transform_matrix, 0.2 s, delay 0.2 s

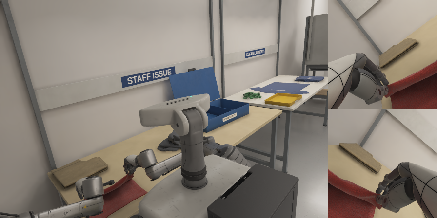R 664 -133 889, 37 -1 -93, 93 -1 37, 0, tips 18 47 132, 26 63 136, 6 62 135, -11 56 131. L 665 110 888, 37 0 -93, -93 1 -37, 0, tips 18 -47 132, 25 -63 135, 6 -63 136, -12 -57 132. Base. Camera -272 352 1549, 73 -61 -29, -66 -74 -11
right matrix: 0.011 0.928 0.371 0.664 1.000 -0.010 -0.006 -0.133 -0.002 0.371 -0.928 0.889; gripper: 0.000; thumb: 0.018 0.047 0.132; index: 0.026 0.063 0.136; middle: 0.006 0.062 0.135; ring: -0.011 0.056 0.131
left matrix: -0.008 -0.928 0.373 0.665 -1.000 0.008 -0.003 0.110 0.000 -0.373 -0.928 0.888; gripper: 0.000; thumb: 0.018 -0.047 0.132; index: 0.025 -0.063 0.135; middle: 0.006 -0.063 0.136; ring: -0.012 -0.057 0.132
base: 0.000 0.000 0.000

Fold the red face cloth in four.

right matrix: 0.012 0.878 0.479 0.628 1.000 -0.010 -0.007 -0.131 -0.001 0.479 -0.878 0.874; thumb: 0.019 0.064 0.125; index: 0.023 0.049 0.130; middle: 0.006 0.055 0.132
left matrix: -0.008 -0.879 0.477 0.631 -1.000 0.008 -0.003 0.111 -0.001 -0.477 -0.879 0.874; thumb: 0.019 -0.061 0.126; index: 0.023 -0.050 0.130; middle: 0.007 -0.056 0.132; ring: -0.012 -0.058 0.132
